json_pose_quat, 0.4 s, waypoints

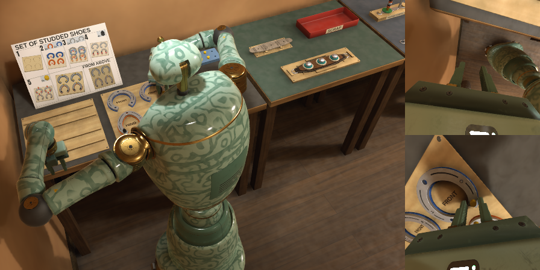R 457 -202 34, 1 0 -100, -79 -62 -1, 26. L 342 400 126, 0 0 -100, -38 -93 1, 35. Base. Camera -628 595 1303, 46 -45 -77, -71 -71 -1
{"right": {"position": [0.457, -0.202, 0.034], "rotation": [0.001, -0.899, 0.438, -0.003], "gripper": 0.026}, "left": {"position": [0.342, 0.400, 0.126], "rotation": [0.002, 0.981, -0.194, -0.001], "gripper": 0.035}, "base": [0.000, 0.000, 0.000]}

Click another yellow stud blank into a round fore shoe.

{"right": {"position": [0.458, -0.220, 0.063], "rotation": [0.002, -0.899, 0.438, -0.002]}, "left": {"position": [0.343, 0.400, 0.126]}}
